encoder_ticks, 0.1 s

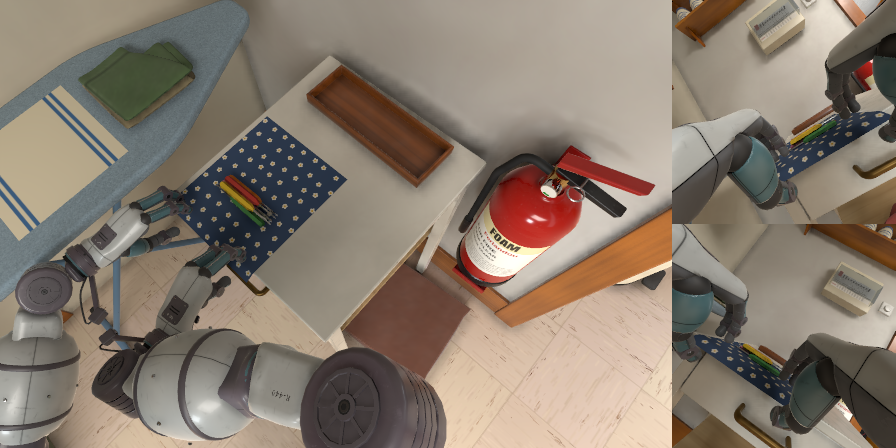R joints 110 -17 -123 92 -164 112 -52, 631 301 13, 67 -10 -74, 73 -10 68, 46, tips 21 25 153, 30 91 155, 6 92 154. L joints 22 24 25 108 77 -44 -47, 679 451 13, 64 -21 -74, -70 23 -67, 46, tips 21 -25 153, 30 -91 155, 6 -92 154. Torso joints 412. Base. Camera 537 -27 782, 32 21 -93, 41 -91 -6
3304,1860,646,3097,182,3317,1458,46,21,25,153,30,91,155,6,92,154,2297,2325,2331,3278,2920,1543,1512,46,21,-25,153,30,-91,155,6,-92,154,412,0,0,2048

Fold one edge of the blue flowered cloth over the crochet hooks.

3305,1860,625,3079,182,3299,1472,46,22,24,153,30,91,155,6,92,154,2314,2316,2315,3253,2925,1557,1484,46,21,-25,153,30,-91,155,6,-92,154,413,0,0,2048
